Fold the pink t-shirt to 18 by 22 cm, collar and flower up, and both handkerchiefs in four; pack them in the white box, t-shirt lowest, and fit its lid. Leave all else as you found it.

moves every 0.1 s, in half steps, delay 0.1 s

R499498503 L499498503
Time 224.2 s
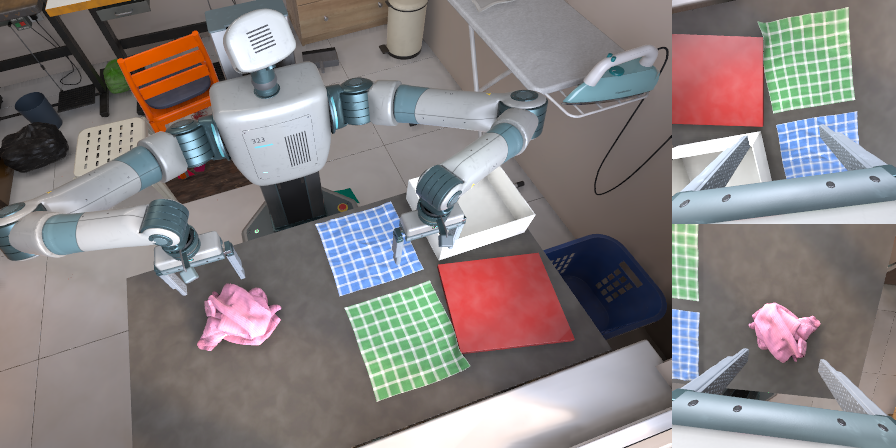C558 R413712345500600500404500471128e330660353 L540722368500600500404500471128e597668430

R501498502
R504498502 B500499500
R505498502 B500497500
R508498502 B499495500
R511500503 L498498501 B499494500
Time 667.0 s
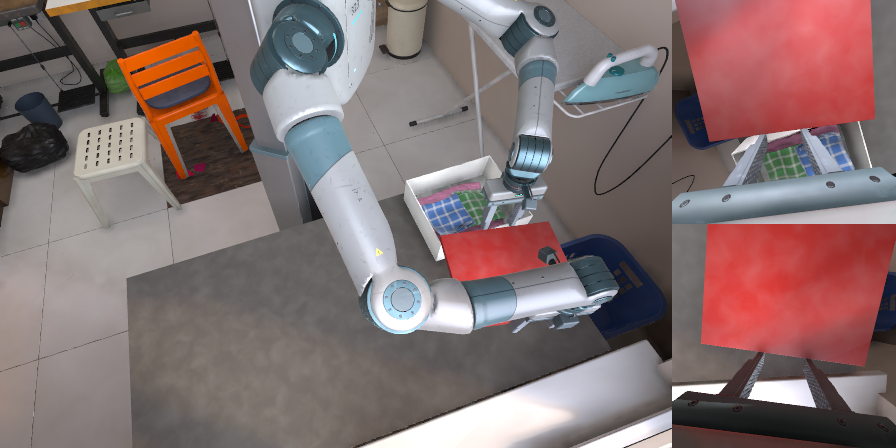C558 R597727324500600503599500512071e513648310 L591728391501600497401501487060e604645475

R493498568 L483496547
R493500561505496502500 L485496538496496500500
R494500554505496502500 L485496531496496500500
R493500552 L486496528
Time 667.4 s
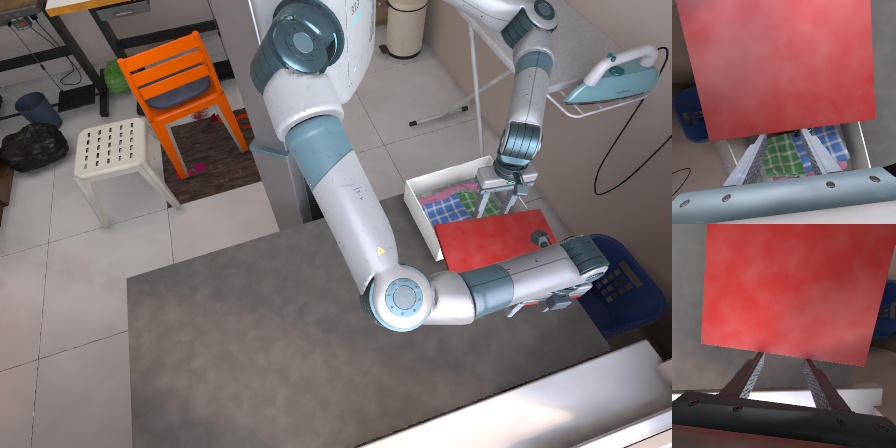C558 R596728334499600503599501515071e514650311 L588728401501600496401501484060e606646485

R494498554504496500500 L485496531496496500500
R495496556504496500500 L486496533496496500500
R495496556504496500500 L486496533496496500500
R495498556504496500500 L487496535496496500500
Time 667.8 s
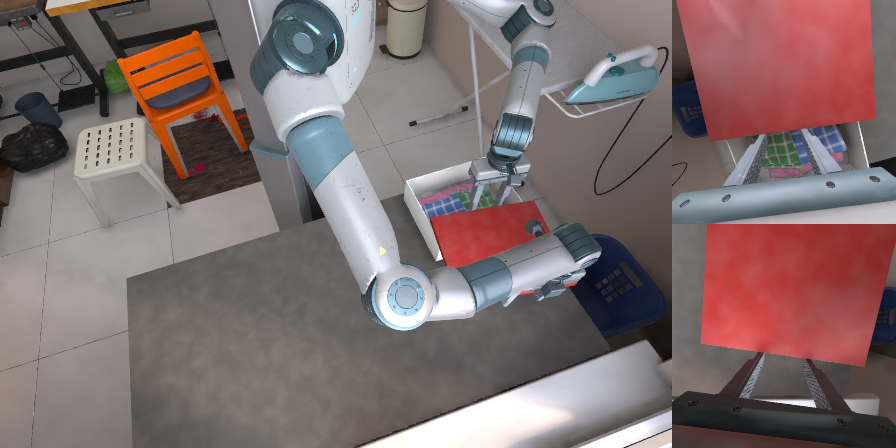C558 R595727340499600503599500517071e514651312 L586728407501600496402501483060e607647490

R493498557504496500500 L486496536496496500500e507498533
R494498559504496500500 L486496536496496500500
R494498559504496500500 L486496536496496500500
R492498560504496500500 L486496536
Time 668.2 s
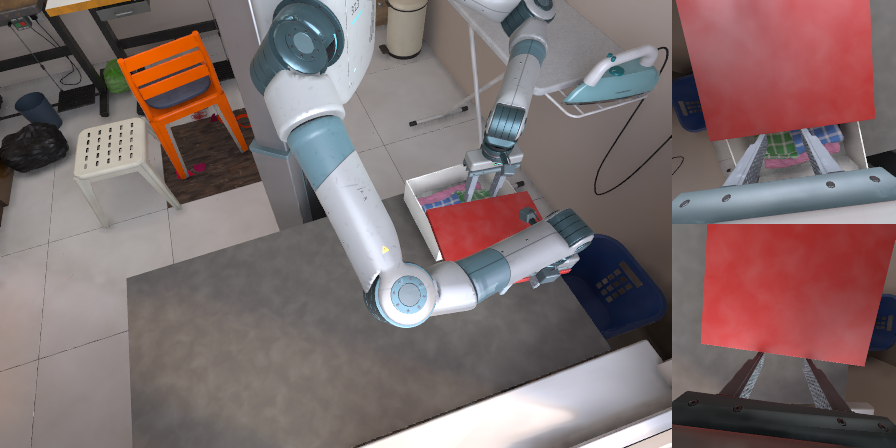C558 R594727348499600503598500520071e516653314 L584728415501600496402500480060e608647497

R492500560504496500500 L486496536497496499500
R492498560505496502500 L486494536497496499500
R491500558504496502500 L487494535496496500500
R493498557504496502500 L487496535496496500500
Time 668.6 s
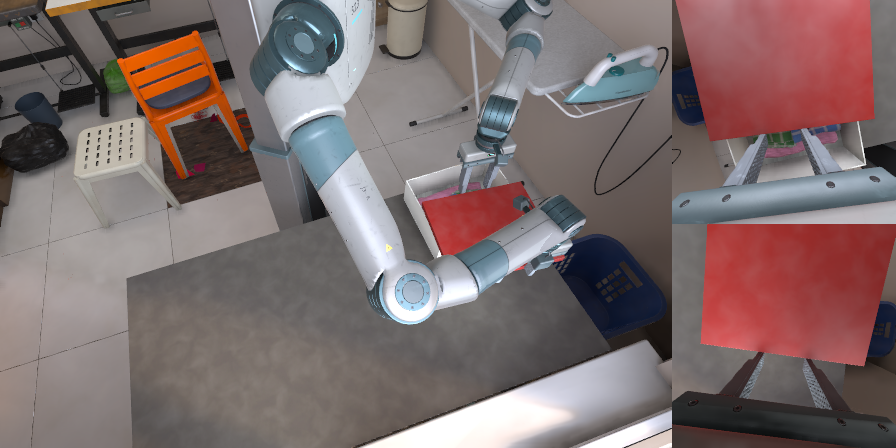C558 R593727356499600503598500522071e518654316 L581728423501600497402501478060e609648504

R493498557504496500500 L487496535496496500500
R493498557504496500500 L487496535
R490498556504496500500 L486496533496496500500
R492498555 L486496533
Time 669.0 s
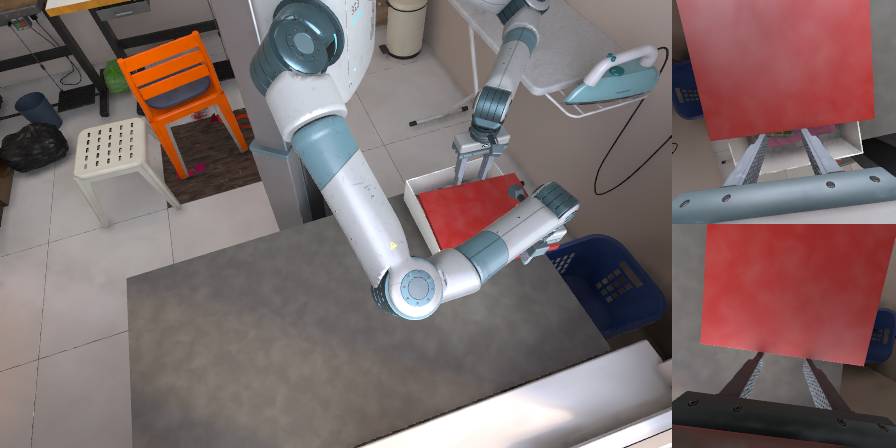C558 R592727363499600503597500524071e519656318 L579728429501600496403500476060e609648509

R492498555504496500500 L488496532497496499500
R493498552504496500500 L490498531497496499500
R493498552 L489498529
R492498551504496502500 L489496529496496500500
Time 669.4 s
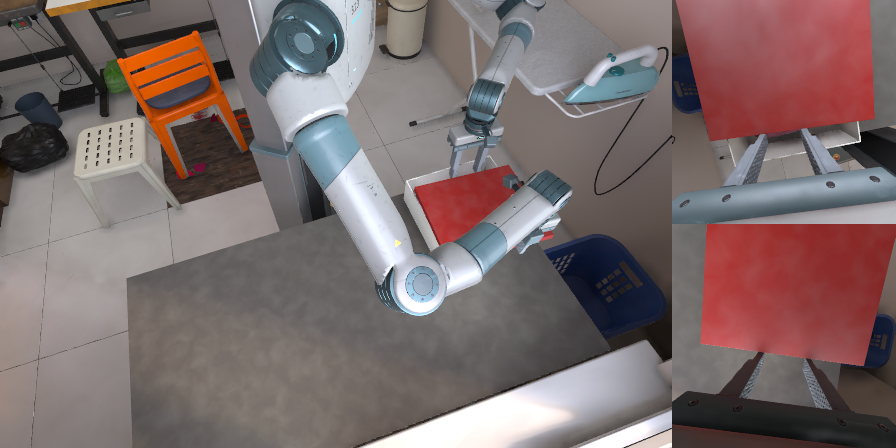C558 R591727371499600503597500526071e522658321 L577728437501600497403500474060e608649516

R494498550 L490496527
R494498547504496500500 L490496524
R493498545504496500500 L492496523496496498500
R493498545 L490496524
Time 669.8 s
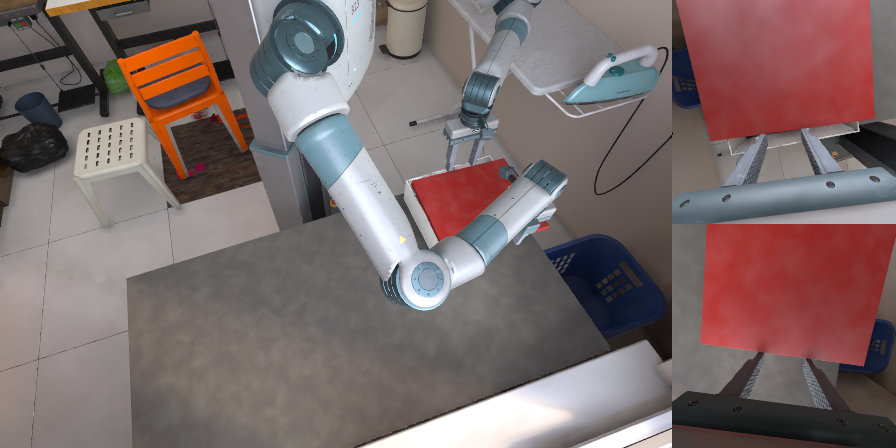C558 R591727377499600503596500528071e524659323 L575728442501600497404500472060e608649522

R492498551504496500500 L490496527497496499500
R491498553504496500500 L488498532496496500500
R493498552 L489496529
R492498546504496502500 L490496524e498494529
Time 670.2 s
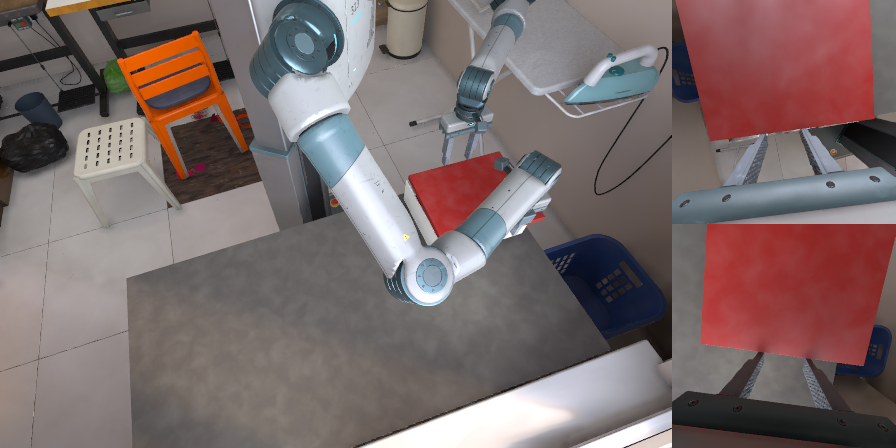C558 R590727384499600503596500530071e526661326 L573728449501600497405500470060e607650528

R493500536 L494496513497498499500
L498496504
R495498519 L499496498
R495498516 L500498496
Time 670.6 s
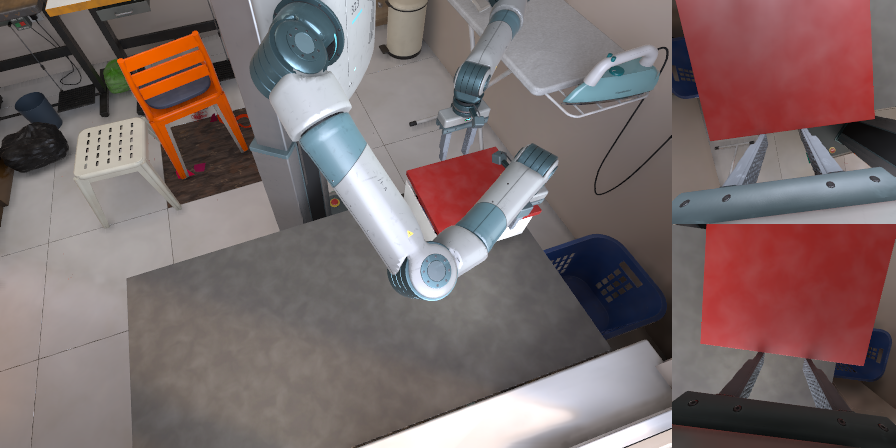C558 R590728387498600503595501530071e528662328 L572728452501600497405500469060e607649530

R495502516 L500500496
R496506514 L502504495
R496508514 L501506493495500498500
R495510512 L502508492
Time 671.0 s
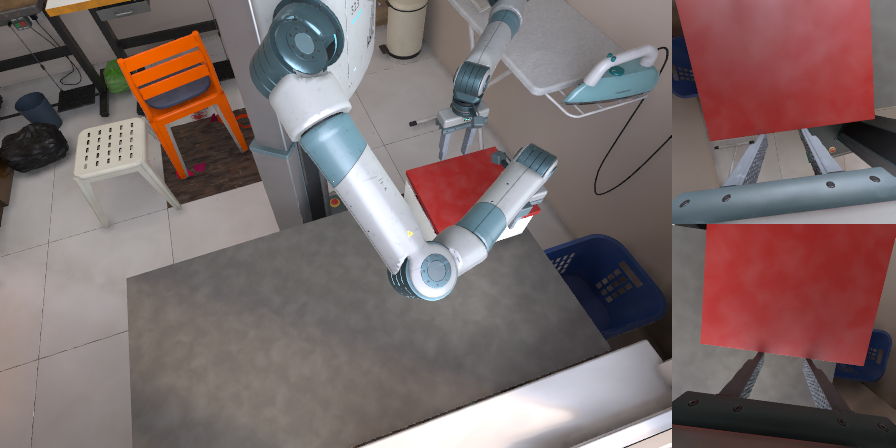C558 R590728387498600503595501531071e528662328 L572729452501600497405500469060e606650530

R495510512 L501508493
R495510512 L502508492
hold
hold
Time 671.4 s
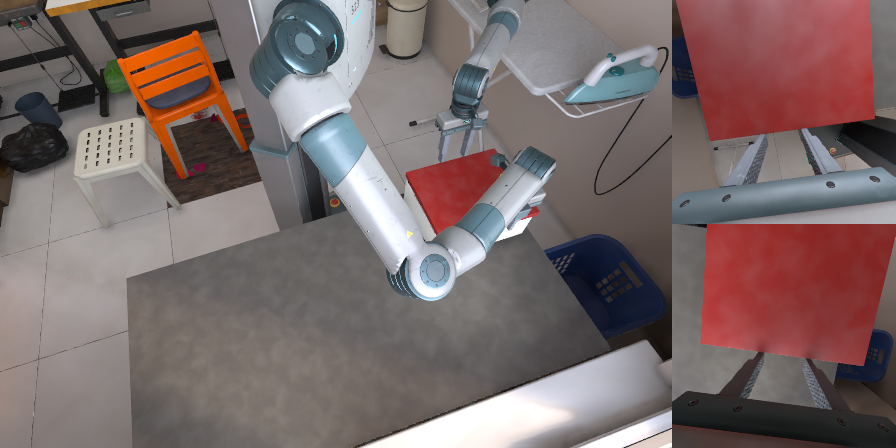C558 R590730387498600503595501530071e527663329 L572731452501600496405500470060e606651531

hold
R496500514504498500500 L500498491496498498500
R496502514505498497500 L498500492
R495504512 L498502492497498495500
R495504512505498497500 L498502492
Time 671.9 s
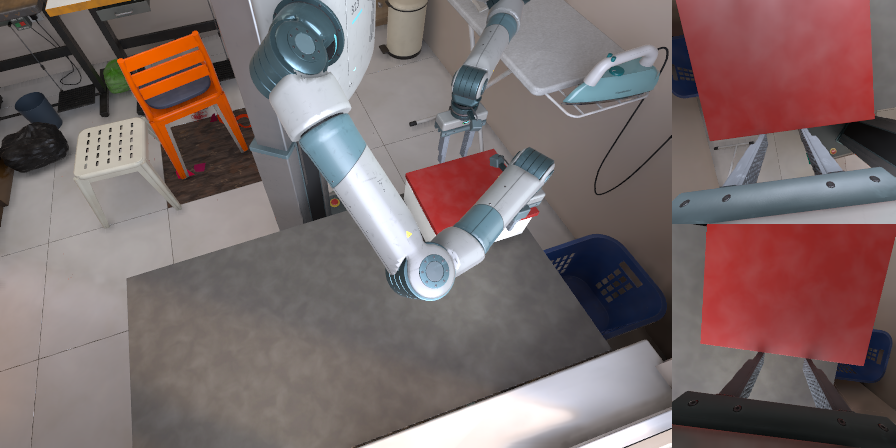C558 R590731387499600503595500531071e527663328 L571731452501600497405500469060e606651530

R495504512 L498502492
R495504512 L498502492496498498500
R495504512504498500500 L498502492
R495504512 L500502491
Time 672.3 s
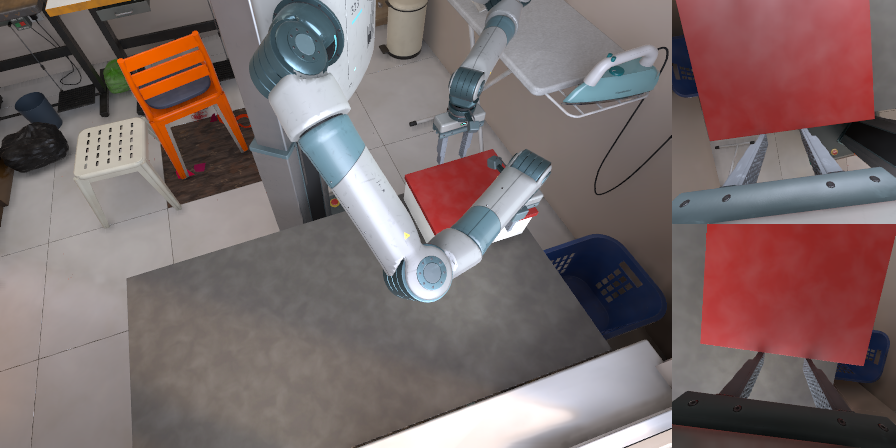C558 R589732387500600504595498532071e526664328 L571732452503600497405502468060e605653529

R495506512 L500504491
R495506512 L501504490496500498500
R495506512 L502504492
R495506512 L502504492
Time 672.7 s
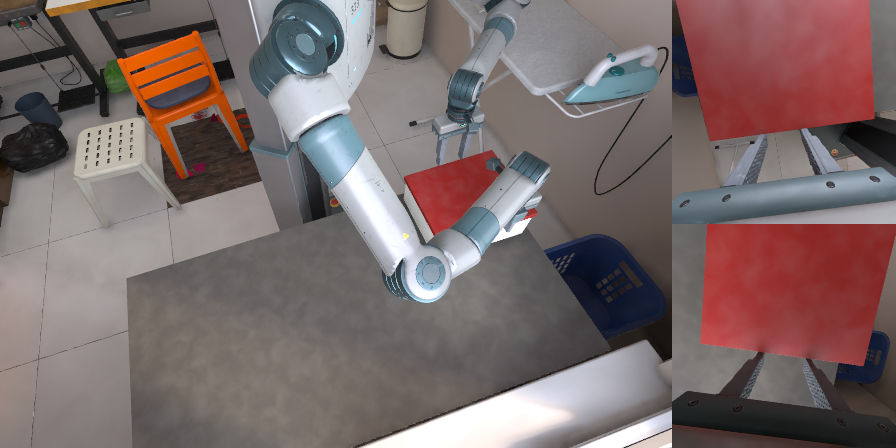C558 R589733387501600504595498532071e525664328 L571734452503600497405502468060e605653529

R495506512 L502504492
R495506512 L501504493
R495504512 L501504493
R495504512e504498502 L501504493
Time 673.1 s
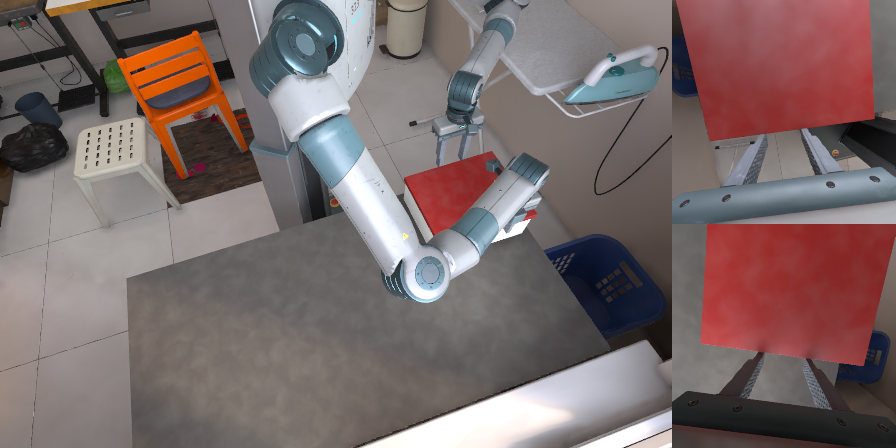C558 R589734387501600504595498532071e525665328 L571735452504600497405502468060e604654529

hold
hold
R495500512
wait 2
R497500511 L501498490
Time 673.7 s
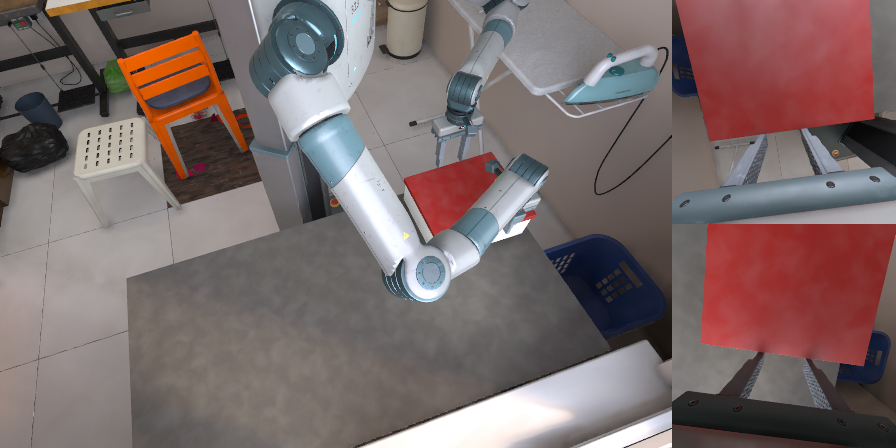C558 R589735387501600504595498532071e525664328 L571736452504600497405502468060e604654529

R497502511 L501500490
R495504512 L501502490
R495504512 L502502492
R495504512 L502502492
R495504512 L502502492
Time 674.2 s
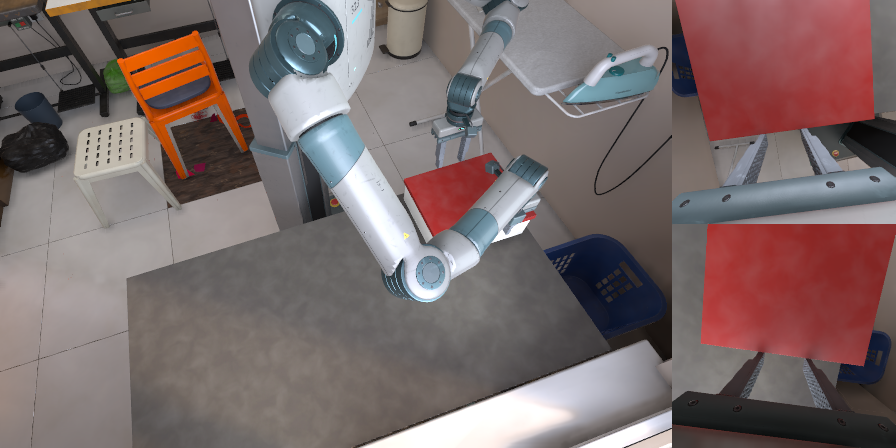C558 R589736387501600504595498532071e525665328 L571736452504600497405502468060e604655529

R495506512 L502502492
R495506512 L502502492
R495504512 L502502492
R495504512 L502502492
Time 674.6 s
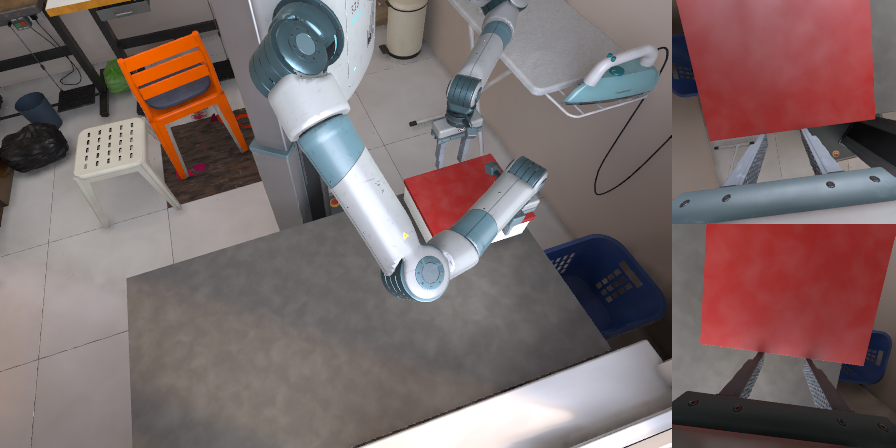C558 R589737387501600504595498532071e525665329 L571737452503600497405502468060e604655529

R495504512 L501504490
R495504512
L501502490
hold
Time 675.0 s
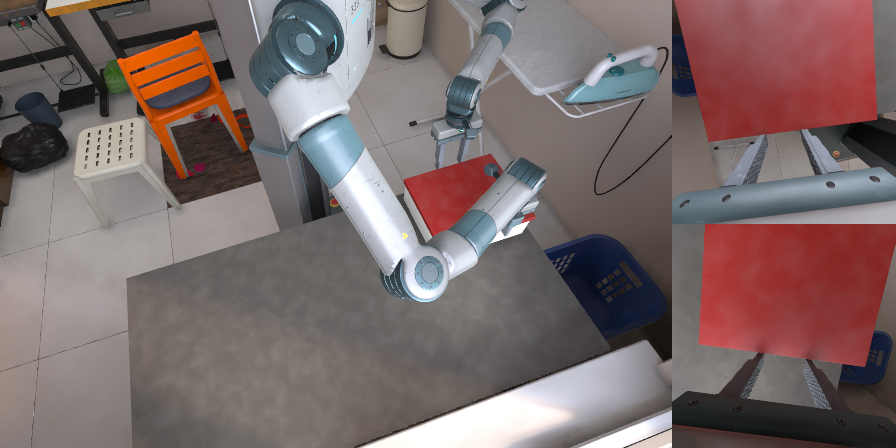C558 R589738387501600504595498532071e525665329 L571738452504600497405503468060e603656529

hold
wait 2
R498500508 L500496496496500500500
R498498505501500502500 L499496498
R499498503 L499496503497500502500
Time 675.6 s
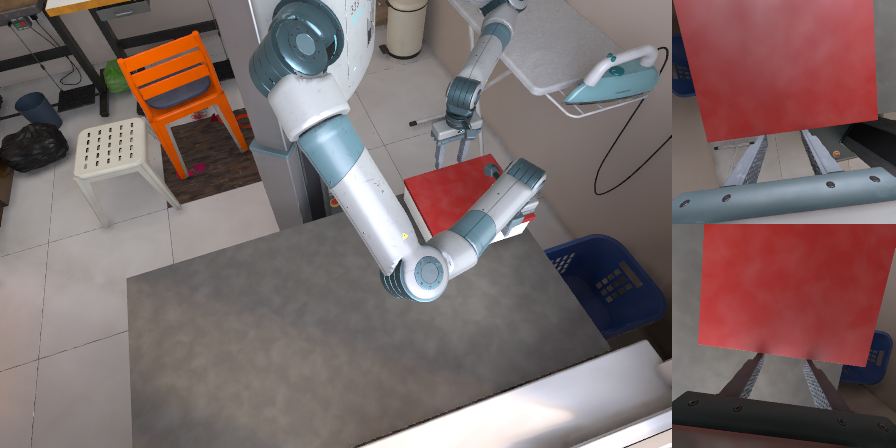C558 R589738387500600504595498532071e525666329 L571738452503600497405502468060e603656530

R500498500499500503500 L498498505499500503500
R501498497 L498498508
R502494495498500501500 L496496509501500502500
R502486495 L495488507501500502500
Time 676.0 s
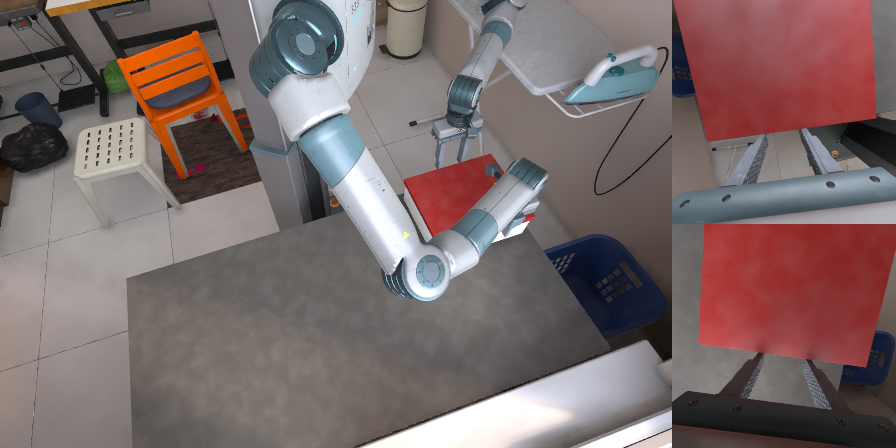C558 R589738387499600504595500532071e525665329 L571738453502600497405501469060e603655531

R501478497497500499500 L493480504
R499474498 L491474500503500501500
R497472502497500499500 L489472497503500501500
R494474510497500499500 L496472489504500502500
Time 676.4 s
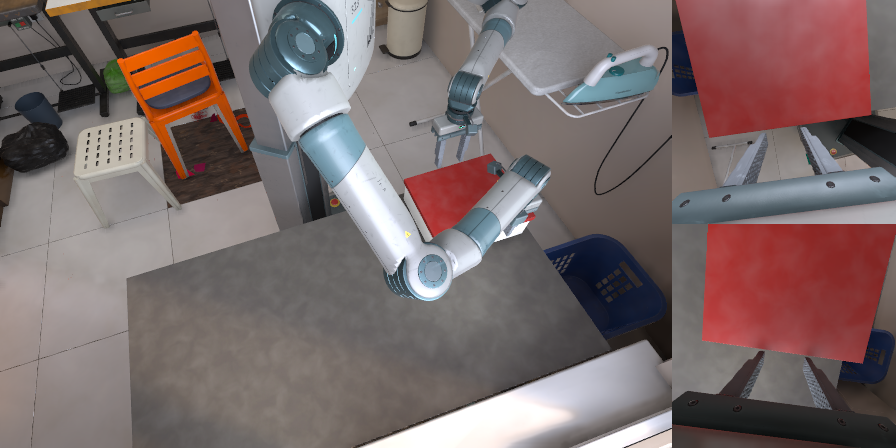C558 R590735386499600503595500532071e526664329 L570736453501600497405500469060e604654531

R491476521495500498500 L502478478504500502500
R491486528 L506486474
R491494528 L506494474
R490500524 L508498477502500499500
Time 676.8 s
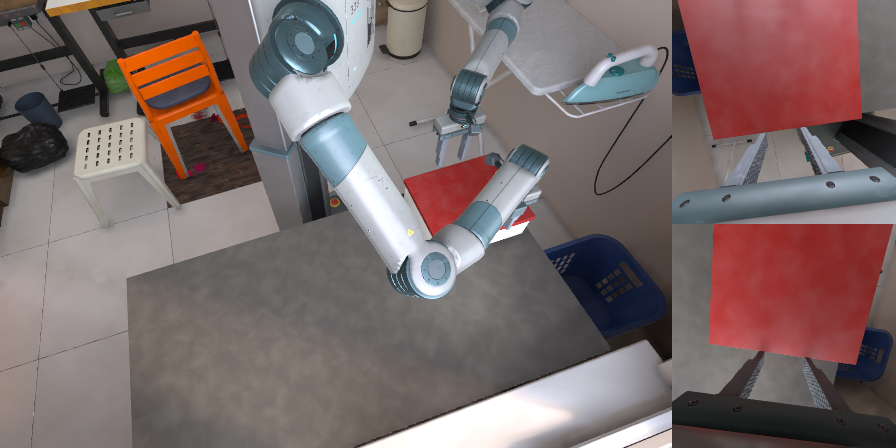C558 R589731390500600500595500532071e528664330 L570732450500600499405500469060e606653525

R490502524 L506502478e506496474
R492506518 L503506485e504498482
R494510510 L502510492e501500493
R498512504 L501514497e499504498
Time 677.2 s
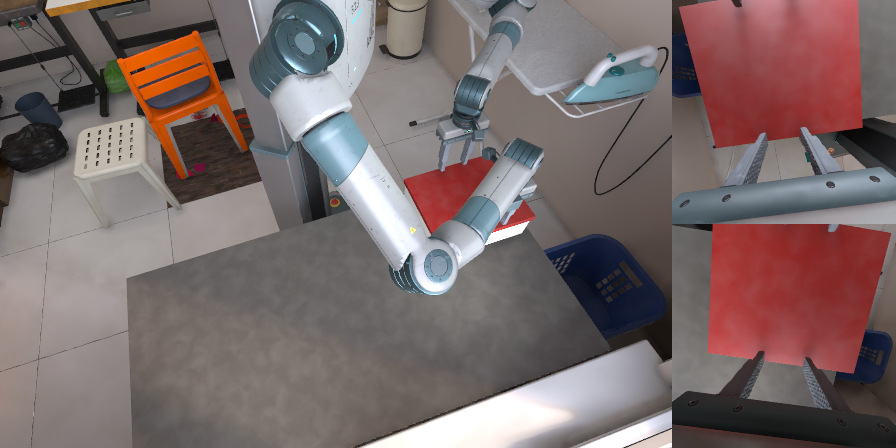C558 R587732393500600500595500532071e529665332 L571732446500600500405500469060e606652522

R498512501 L499514498
R498510501 L497510499
R498508501 L497506499
R497506502 L498504501
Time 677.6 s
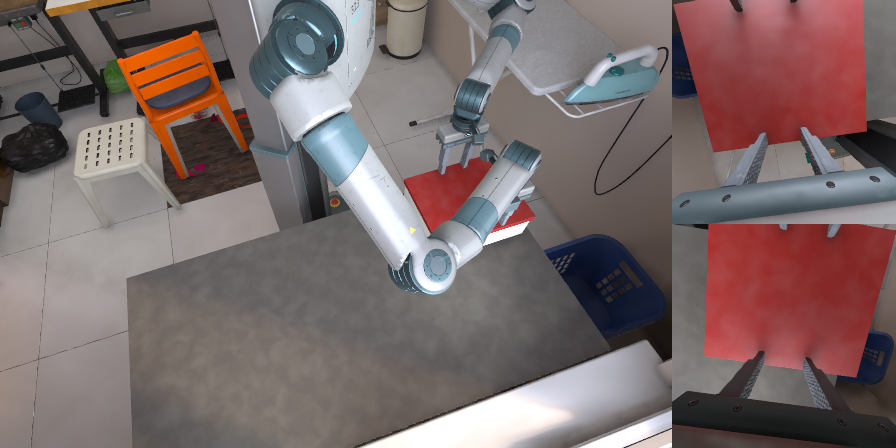C558 R587734394500600500595500532071e529666332 L571735446500600500405500469060e606653521

R497504502 L498506501
R498506501 L498508501
R498508501 L498510501
R498510501
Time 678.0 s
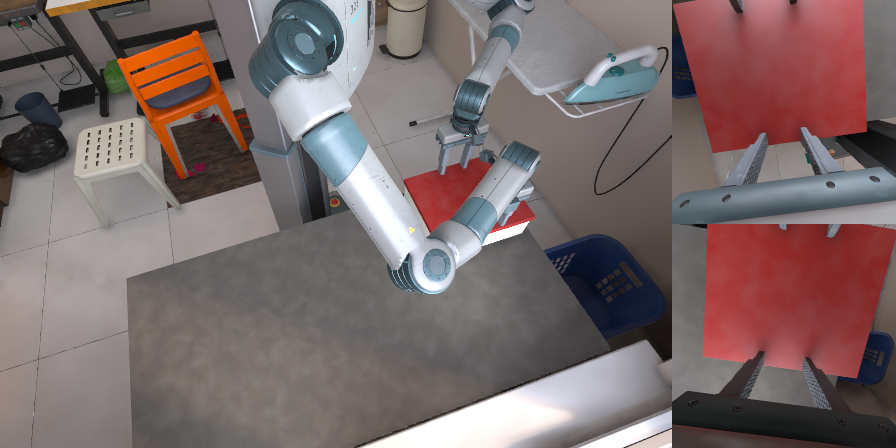C558 R587735394500600500595500532071e528666333 L571735446500600500405500469060e606653521

L501512502
R498512501
L501512502
hold
hold
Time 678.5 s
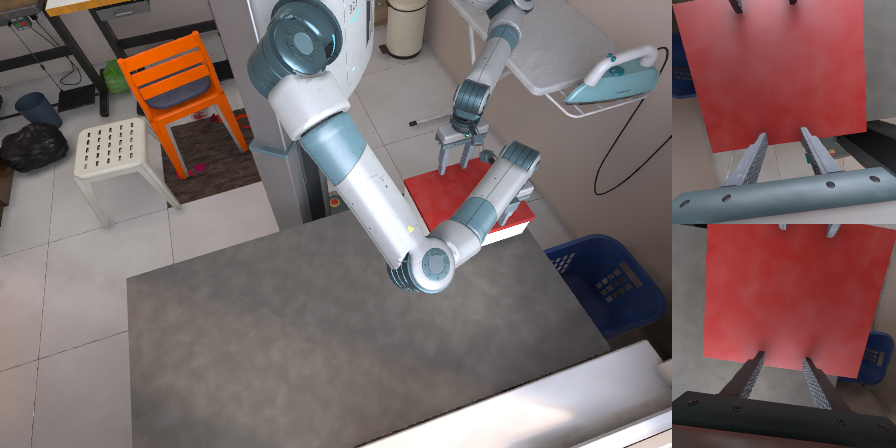C558 R587735394500600500595500532071e529666333 L571735446500600500405500469060e606653521

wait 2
R497494499 L501496502
R497476499 L501478502
R494460497 L500460504
R491446492500500500509 L499446507500500500513
R481442483 L496442514
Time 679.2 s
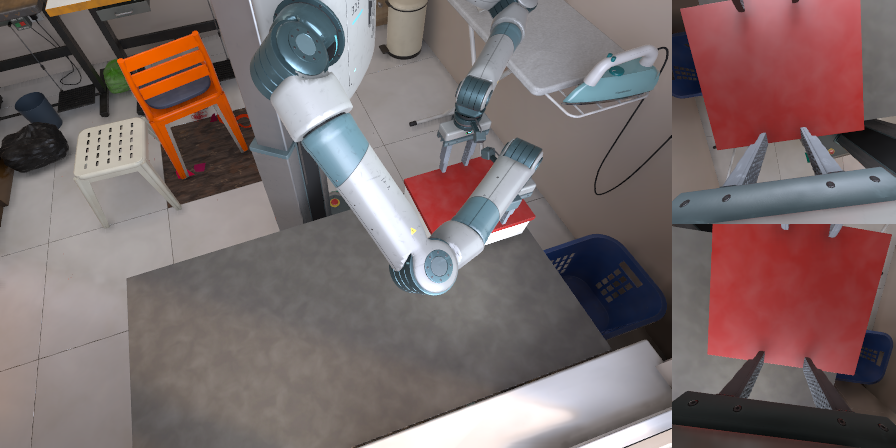C558 R587730393500600500595500532071e529665331 L572730446500600500405500468074e607651522

R475440475500500500519 L497442520500500500513
R465440467 L502442524
R461440460500500500529 L505442529500500500513
R456440454e470462451 L507440533
